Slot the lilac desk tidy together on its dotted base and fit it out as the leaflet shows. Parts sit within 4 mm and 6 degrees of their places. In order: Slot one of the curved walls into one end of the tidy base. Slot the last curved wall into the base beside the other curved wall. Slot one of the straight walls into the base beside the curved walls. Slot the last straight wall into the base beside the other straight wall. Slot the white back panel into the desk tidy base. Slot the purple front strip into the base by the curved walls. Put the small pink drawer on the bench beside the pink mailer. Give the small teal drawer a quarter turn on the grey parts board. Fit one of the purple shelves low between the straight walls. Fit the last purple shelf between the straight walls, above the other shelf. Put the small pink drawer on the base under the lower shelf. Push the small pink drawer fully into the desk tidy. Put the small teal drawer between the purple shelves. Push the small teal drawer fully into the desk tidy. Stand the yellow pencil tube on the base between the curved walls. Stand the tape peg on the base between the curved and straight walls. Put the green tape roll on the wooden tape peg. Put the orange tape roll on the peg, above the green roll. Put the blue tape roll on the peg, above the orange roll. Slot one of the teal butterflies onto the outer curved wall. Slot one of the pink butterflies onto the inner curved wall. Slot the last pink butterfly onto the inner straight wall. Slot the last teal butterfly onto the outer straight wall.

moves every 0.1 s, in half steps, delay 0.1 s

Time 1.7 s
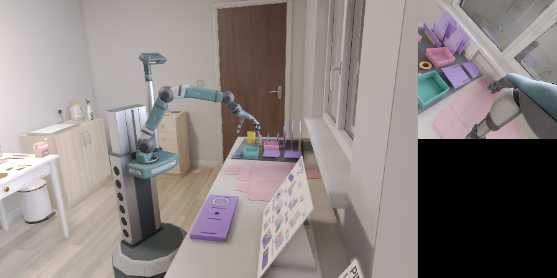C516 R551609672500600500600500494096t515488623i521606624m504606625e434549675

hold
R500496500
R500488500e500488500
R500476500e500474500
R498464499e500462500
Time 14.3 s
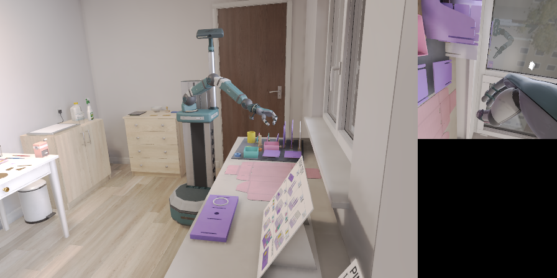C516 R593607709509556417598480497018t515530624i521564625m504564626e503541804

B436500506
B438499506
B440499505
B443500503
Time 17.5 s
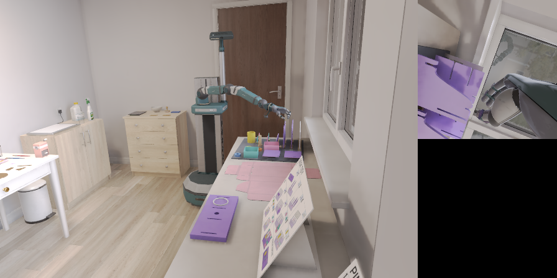C516 R634615779513539409599487508018t515530624i521564625m504564626e538570882

hold
R500504500
R499522502
R499542502
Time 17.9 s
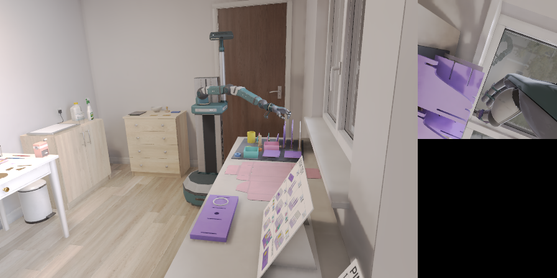C516 R634615779513538409599487508018t515530624i521564625m504564626e538570882

R500550500
R500546500
R499528502
hold
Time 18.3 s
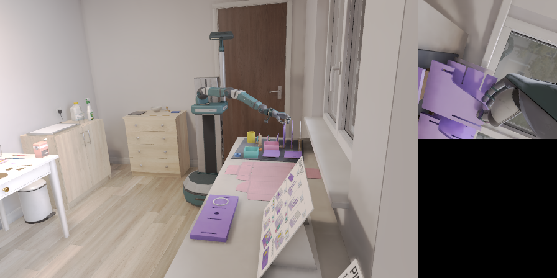C516 R634625779513538409599487508018t515530624i521564625m504564626e538577882

hold
Rt500505500i500495500m500494499
hold
Ri500495500m500494500
Rt500504500i500495500m500495500
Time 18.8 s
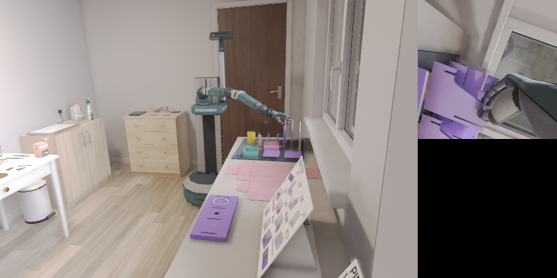C516 R634626779513538409599487508011t515534624i521560625m504559625e538578882

Rt500504500i500495500m500495500
Rt500504500i500495500m500495500
Rt500499500i500494500m500499500
Rt500506498i500496499m500498499
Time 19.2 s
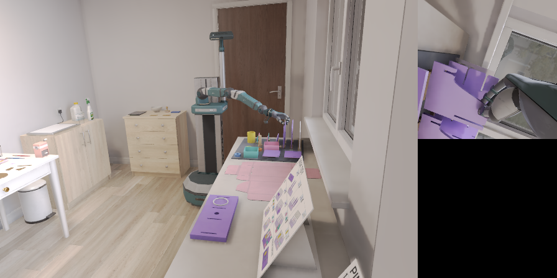C516 R634626779513538409599487508003t515537625i521555626m504554626e538578882

Rt501514495i499493496m500497497
Rt502520493i499491495m500495497
Rt502518493
Ri499489495m501493497
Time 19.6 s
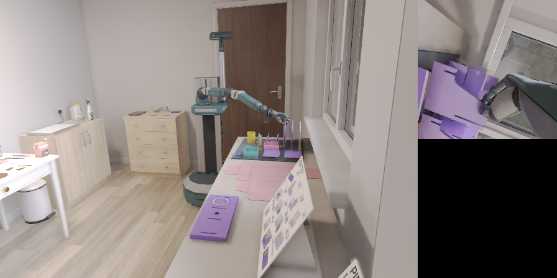C516 R634626779513538409599487508000t515539624i521554625m504554625e538578882

Rt502516494
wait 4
R502498501
hold
hold
hold
R500480503
R500462507
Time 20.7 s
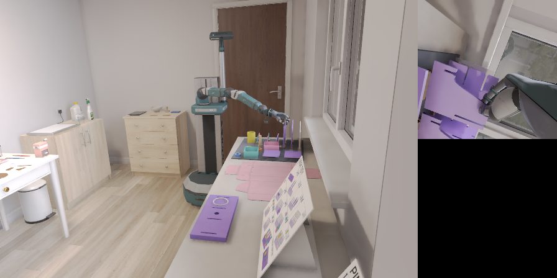C516 R634626779513538409599487508000t515540624i521554625m505554625e538578882

R496460527500498500500
R490466549500496500500
R484468572500494503500
R478468590500492503500
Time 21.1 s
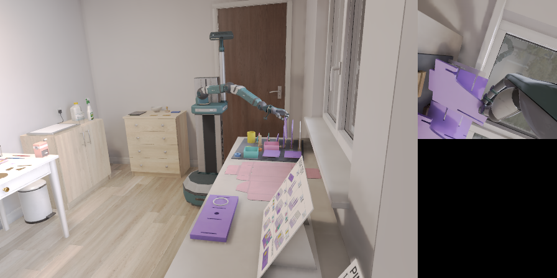C516 R633618785515538409599487510000t515539624i521553625m505553625e538564884

R476470596500492503500
R477470594502492504500
R479470595502490504500
R476470596502490504500
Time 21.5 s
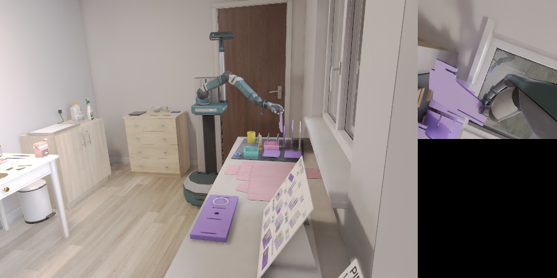C516 R629611805520538410598489516000t515539624i521553625m505553625e534541893

R476470596501490506500
R477470594499490504500
R479470595500490503500
R479470595502488504500
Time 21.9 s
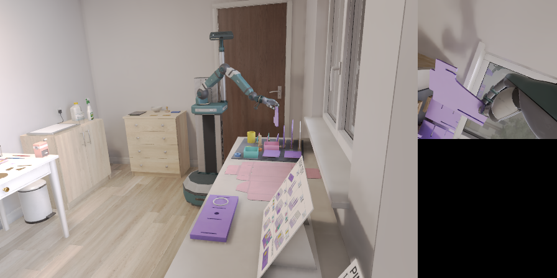C516 R624605827525539411597491524000t515539624i521553625m505553625e529526904

R476470596501488506500
R478470597499488504500
R479470595500488503500
R479470595500486503500
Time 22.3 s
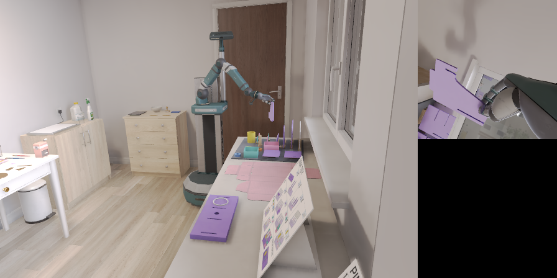C516 R620598848532540414594494533000t515539624i521553625m505553625e521514915

R479470595500486503500
R481470592500486503500
R486476576500488503500
R488484555500490503500
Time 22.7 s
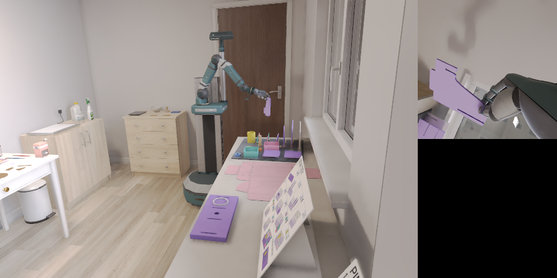C516 R615591869540540418591496542000t515539624i521553625m505553625e512506925

R495492531
hold
hold
hold
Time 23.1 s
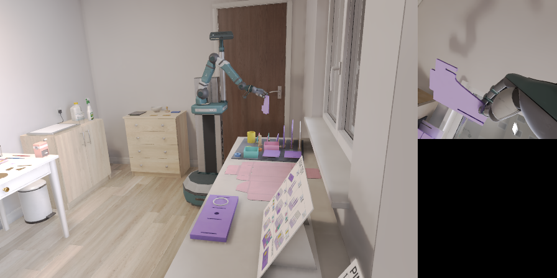C516 R614589877543541420589497546000t515539624i521553625m505553625e508504928

hold
B502500499
B507500499
B512500498
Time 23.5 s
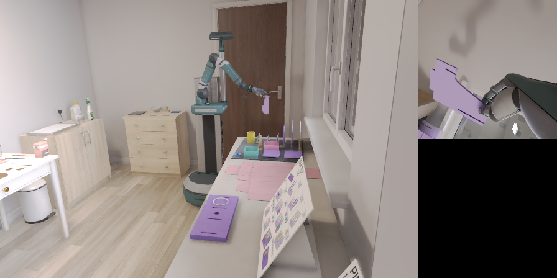C516 R614589876543541420589497546000t515539624i521553625m505553625e508504928

B517500497
B522500496
B526500495
B531500494
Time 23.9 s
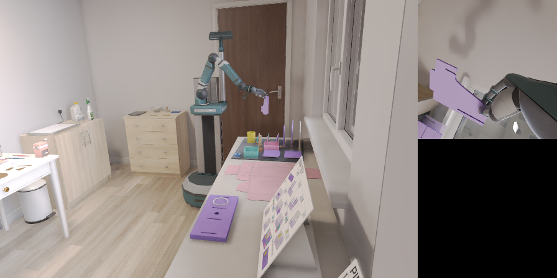C516 R612589868543541419589497545000t515539624i521553625m505553625e506504921

B536500493
B540500492
B543500491
B547499491
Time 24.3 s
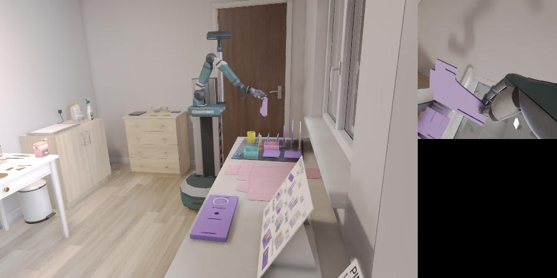C516 R606589851541541418590497544000t515539624i521553625m505553625e501504906

B552499490
B556500491
B558500491
B560499488
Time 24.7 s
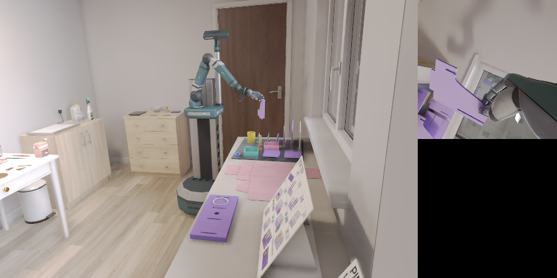C516 R596589826539541417591497541000t515539624i521553625m505553625e493504884

B563499487
B567499489
B568499489
B570499488
